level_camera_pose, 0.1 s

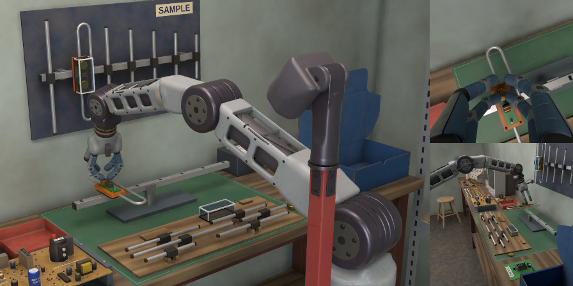R -316 673 1810, -14 91 38, 94 1 33, 10, tips 18 -13 147, 18 13 147, -18 14 147, -18 -8 144. Base. Camera 806, 0 31 95, 100 0 0
R421668703486591538594501533010t500500500i500500500m500500500r500500500 B500500500

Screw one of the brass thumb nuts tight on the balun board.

R421672704488591540596499529010m500497499r500480508
